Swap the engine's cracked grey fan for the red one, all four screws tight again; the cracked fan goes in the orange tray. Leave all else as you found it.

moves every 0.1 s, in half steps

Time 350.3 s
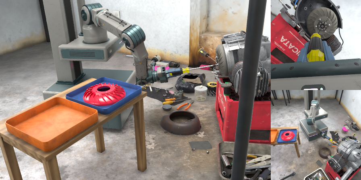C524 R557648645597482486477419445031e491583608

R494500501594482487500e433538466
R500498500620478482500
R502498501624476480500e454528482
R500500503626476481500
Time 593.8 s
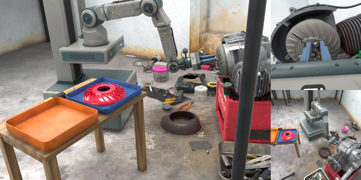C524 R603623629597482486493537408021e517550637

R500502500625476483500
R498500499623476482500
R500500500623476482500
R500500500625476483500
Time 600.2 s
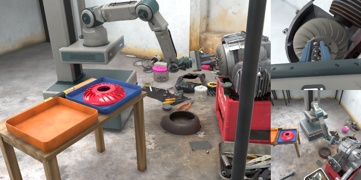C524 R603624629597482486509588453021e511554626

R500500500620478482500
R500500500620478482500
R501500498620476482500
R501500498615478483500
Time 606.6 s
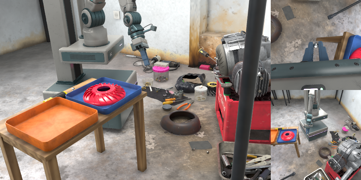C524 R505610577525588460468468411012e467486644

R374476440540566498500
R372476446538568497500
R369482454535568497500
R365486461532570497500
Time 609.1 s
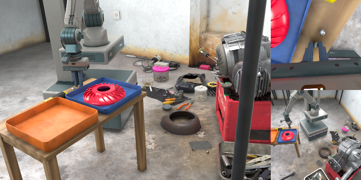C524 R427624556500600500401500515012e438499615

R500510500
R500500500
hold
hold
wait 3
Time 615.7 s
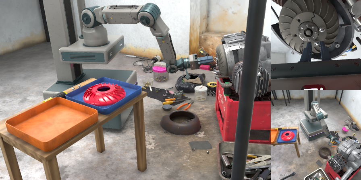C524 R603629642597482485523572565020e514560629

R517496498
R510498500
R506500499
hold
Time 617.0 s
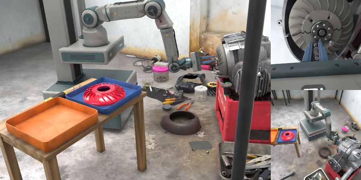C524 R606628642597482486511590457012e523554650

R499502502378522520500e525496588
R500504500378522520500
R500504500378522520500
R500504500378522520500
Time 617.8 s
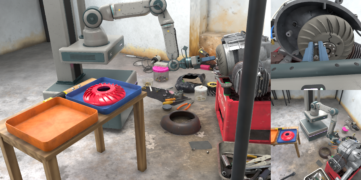C524 R606628643597481486479456413012e529559683

R498504496381522519500
R498502493398520517500
R498502493421516514500
R498500493454510507500
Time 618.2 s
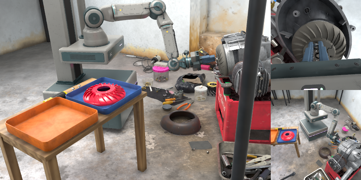C524 R606628644598482487479405476012e529566697

R498500493480506502500
hold
hold
R500500500500500500500
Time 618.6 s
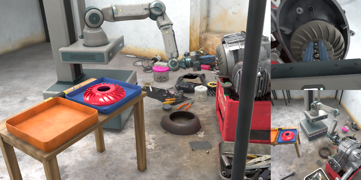C524 R606628644597482487480403484012e528567698

hold
hold
hold
R500500500500500500500
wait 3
R498500499508500499510
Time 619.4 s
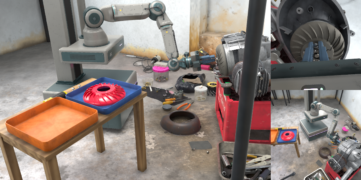C524 R606628644597482487480403484012e528567698

R498500496546494493509
R498500496589486486500
R498500496615480483500
R500500500620478482500
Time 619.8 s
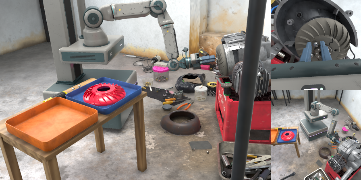C524 R606629643597482486477432430021e529561688

R500500500620478482500
R500500500622478480500
R498500499620478482500
R500500500620476482500
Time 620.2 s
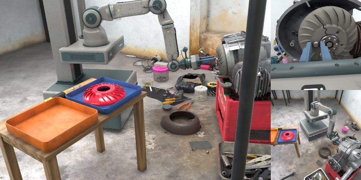C524 R606629643597482485487511401021e528556671

R500500500620476482500e486492421
R500502497620478482500
R498500499620478482500
R500500497620478482500
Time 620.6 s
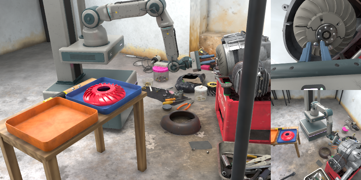C524 R606629642597482485506581442021e525554655

R500500500620476482500
R500502500620476482500e472514428
R500500500620478482500
R502502501618478482500
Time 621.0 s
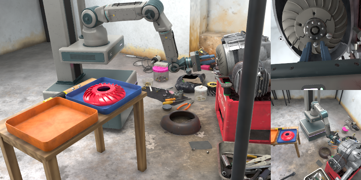C524 R606629642597482485521595523021e519556640

R501500498601480484500
R501500498577484489500
R501498498543490493500
R500502500517496498500
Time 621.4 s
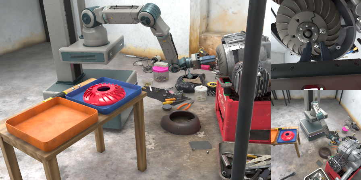C524 R606629642597482486523573564021e514560630

R500502503
hold
hold
R499500502454508507488
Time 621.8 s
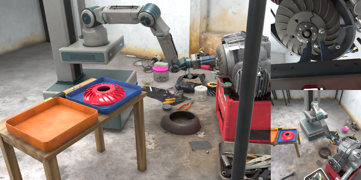C524 R606629642597482486523573564021e514561630

R499500502409516513500
R500498503384520516500e538472572
R500498503381522516500
R500500503380522518500
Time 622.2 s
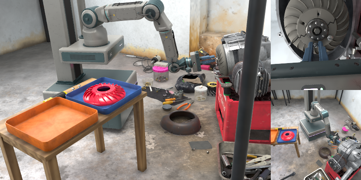C524 R606629642597481485517598489012e520556641

R502500504378522520496
R502500504378520520500
R502502504380520518500e527498586
R503502502380520518500
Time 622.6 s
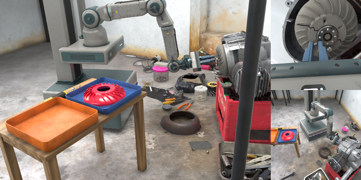C524 R606628642597481486500558419012e526554657

R503502502380522518500
R502502501380522521500
R502502501380522521500
R502502501380522521500
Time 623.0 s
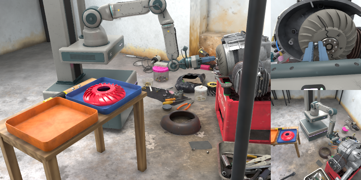C524 R606628643597482486482479404012e529556674

R503502500380522518500
R501502498380522521500
R501502498383520520500
R501500498398518517500
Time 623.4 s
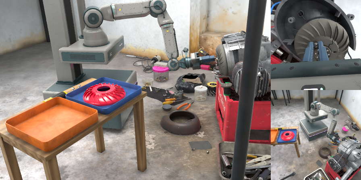C524 R606628644597482486478415453012e529561690

R502500497422514513500
R502500497455508506500
R502498497483504502500e498510516
R502498497497502500500
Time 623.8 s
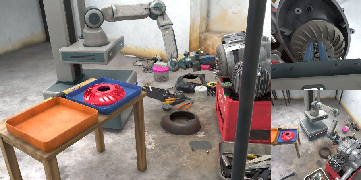C524 R606628644597482486479404479012e529566697

hold
hold
R500500497546492493510
R500500497592484486509
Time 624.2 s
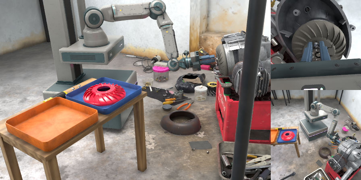C524 R606628643597482486478410462022e529565696

R500500497620480482500
R502500501622478480500
R500500503622478480500
R500500503619478481500
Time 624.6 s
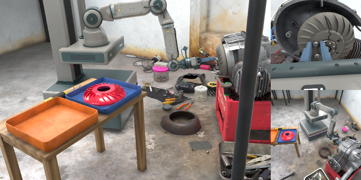C524 R606629643597482485480472406021e529558679

R499498502619476481500
R500500500619476481500e489488420
R500500500620476482500
R500500500619478484500
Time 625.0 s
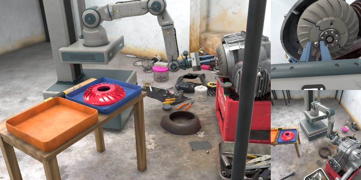C524 R606629643597482486497553415021e527554663

R498500499618478482500
R500500500618478482500
R500502500618476482500e475510428
R500500497618478482500
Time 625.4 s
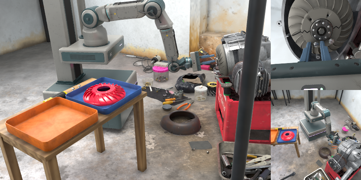C524 R606629643597482486515597482021e522555647

R500502497619478484500
R500500497618478482500
R501500498601480484500
R501500498577484489500
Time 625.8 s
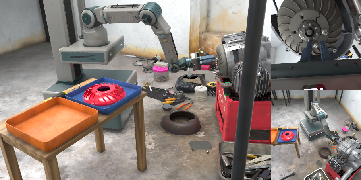C524 R606629642597482486523581555021e516559633

R500498500543490493500
hold
hold
R502500501
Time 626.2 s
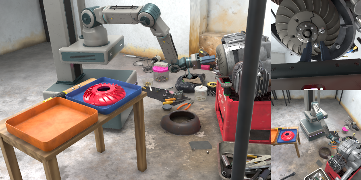C524 R606629642597482486523572565021e514561629

R502500501500500500500
R502500501476506504488
R500500500431514510500e524480541
R499500502396518513500
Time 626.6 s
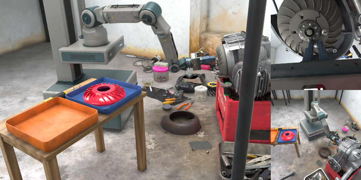C524 R606629642597482485522589540012e516559633

R500500503382520518500
R500500503380522518496e535480578
R500500503380522518500
R500500503381520519500
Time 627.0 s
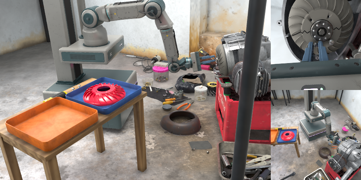C524 R606629642597481486511591459012e523555647

R500500503381520519500
R500502503381522519500
R500502503380522518500e521502590
R500502503380520518500
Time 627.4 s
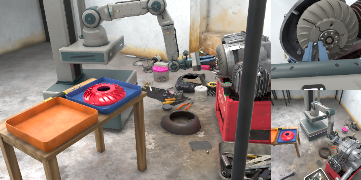C524 R606628643597481485492532406012e527554663

R502502501381520519500
R502502501381522519500
R502502501380522521500
R500502500380522521500
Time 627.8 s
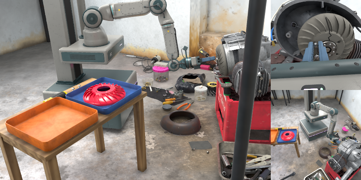C524 R606628643597482486478452415012e529558679

R500500500380522521500
R500500500390520518500
R500500500408516514500
R500500500437510509500
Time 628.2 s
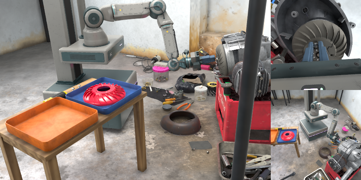C524 R606628643597482486478407470012e529564694

R501498498469504504500
hold
hold
R498500499546492493510
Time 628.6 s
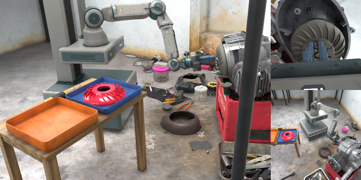C524 R606628643597482486479405476017e529566696

R498500499592484486509
R498500499618480482500
R499500502619478481500e500468424
R499500502619478481500
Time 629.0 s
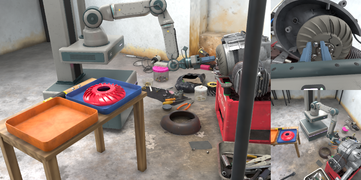C524 R606628643597481485477445420021e529559683

R500500503619478484500
R502498501618478482500
R500500500618478482500
R498502499619478481500
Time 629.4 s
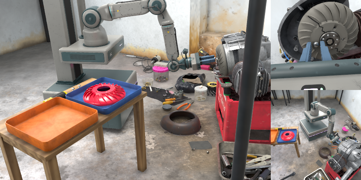C524 R606629643597482485490525404021e528555666

R498500499619476481500e482496422
R500500500618476482500
R500500500618476482500
R500500500618478482500
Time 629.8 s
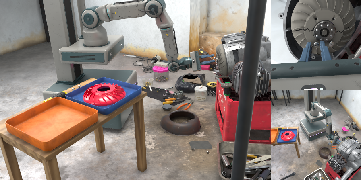C524 R606629643597482486512592463021e524554651

R501502498618478482500
R501500498618478482500
R500500497615478483500e467522431
R500500497598480485500
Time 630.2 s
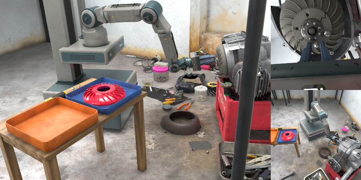C524 R606629642597482485523588542021e517558635

R501500498577484489500
R501500498545492494500
R500500503517496498500
hold
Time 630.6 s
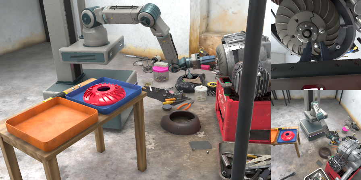C524 R606629642597482486523572565021e514561629

hold
R500500500457508507488
R500500500412516513500
R500500500387520516500e536472568
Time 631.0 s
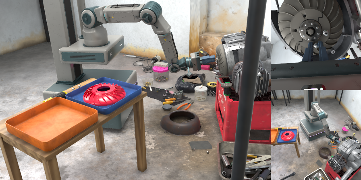C524 R606629642597482486522592532013e516559634

R500500500385520517500
R500500500385522517495
R500500500385522517504
R500500500385520517500e529490580
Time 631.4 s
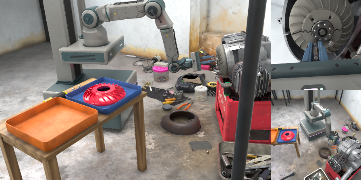C524 R606629642597482486510588454013e523555648

R500500500387520518500
R502500501387520518500
R502502501385520517500
R500502500385520517500
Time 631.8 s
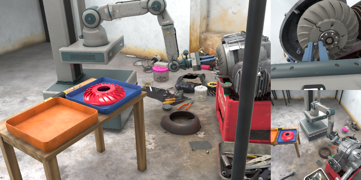C524 R606628643597481486492529405013e527554664

R500502500385522517500
R500502500387522518500
R500502500387520518500
R500502500387520518500
